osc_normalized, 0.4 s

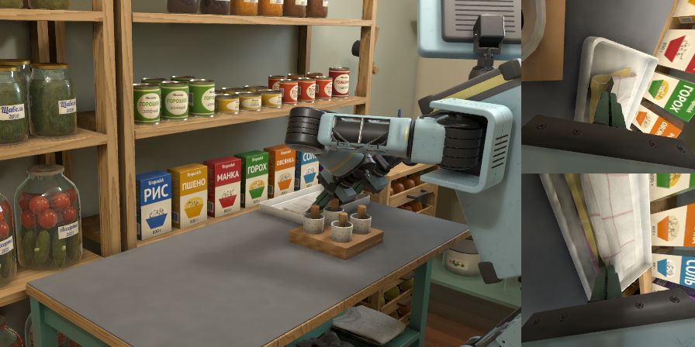R 538 -104 40, 64 1 -77, 77 1 64, 2. L 540 76 41, 65 0 -76, 76 0 65, 2. Base. Camera -456 1489 575, 63 -73 -25, -75 -66 3

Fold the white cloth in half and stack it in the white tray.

[0.020, -0.001, 0.015, 0.000, 0.000, 0.000, 0.64, 0.013, -0.001, 0.012, 0.000, 0.000, 0.000, 0.64, 0.000, 0.000, 0.000]
